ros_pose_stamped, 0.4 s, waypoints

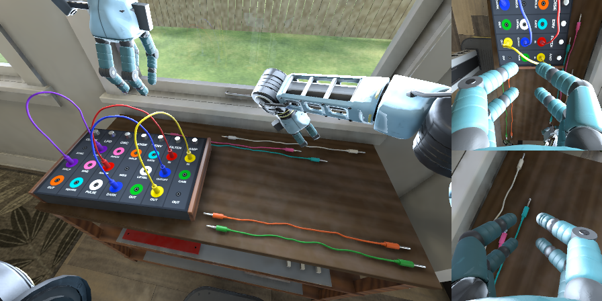R 578 -155 149, 22 -62 -75, -94 -33 -1, 23, tips 19 -20 131, 19 20 131, -19 20 131, -19 -20 131. L 430 239 360, 0 7 -100, 100 3 0, 20, tips 19 18 131, 19 -18 131, -19 -19 131, -19 19 131. Base. Camera 131 15 536, 66 12 -75, 18 -98 0
right_pose: {position: {x: 0.5775, y: -0.1552, z: 0.1492}, orientation: {x: 0.761, y: -0.543, z: 0.291, w: 0.202}}
right_gripper: {position: 0.0229}
right_thumb: {thumb_x: 0.0186, thumb_y: -0.0196, thumb_z: 0.1313}
right_index: {index_x: 0.0186, index_y: 0.0196, index_z: 0.1312}
right_middle: {middle_x: -0.0186, middle_y: 0.0200, middle_z: 0.1309}
right_ring: {ring_x: -0.0186, ring_y: -0.0198, ring_z: 0.1309}
left_pose: {position: {x: 0.4301, y: 0.2389, z: 0.3604}, orientation: {x: -0.696, y: -0.717, z: -0.026, w: 0.026}}
left_gripper: {position: 0.0204}
left_thumb: {thumb_x: 0.0186, thumb_y: 0.0183, thumb_z: 0.1312}
left_index: {index_x: 0.0186, index_y: -0.0182, index_z: 0.1313}
left_middle: {middle_x: -0.0186, middle_y: -0.0188, middle_z: 0.1311}
left_ring: {ring_x: -0.0186, ring_y: 0.0188, ring_z: 0.1310}
base: {forward: 0.0000, left: 0.0000, turn_left: 0.000}

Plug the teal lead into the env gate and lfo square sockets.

right_pose: {position: {x: 0.5939, y: -0.1974, z: 0.0843}, orientation: {x: 0.724, y: -0.500, z: 0.392, w: 0.267}}
right_gripper: {position: 0.0228}
right_thumb: {thumb_x: 0.0186, thumb_y: -0.0194, thumb_z: 0.1312}
right_index: {index_x: 0.0186, index_y: 0.0196, index_z: 0.1311}
right_middle: {middle_x: -0.0186, middle_y: 0.0201, middle_z: 0.1308}
right_ring: {ring_x: -0.0186, ring_y: -0.0204, ring_z: 0.1309}
left_pose: {position: {x: 0.4303, y: 0.2436, z: 0.3612}, orientation: {x: -0.702, y: -0.711, z: -0.028, w: 0.031}}
left_gripper: {position: 0.0203}
left_thumb: {thumb_x: 0.0186, thumb_y: 0.0184, thumb_z: 0.1312}
left_index: {index_x: 0.0186, index_y: -0.0174, index_z: 0.1312}
left_middle: {middle_x: -0.0186, middle_y: -0.0181, middle_z: 0.1307}
left_ring: {ring_x: -0.0186, ring_y: 0.0181, ring_z: 0.1313}
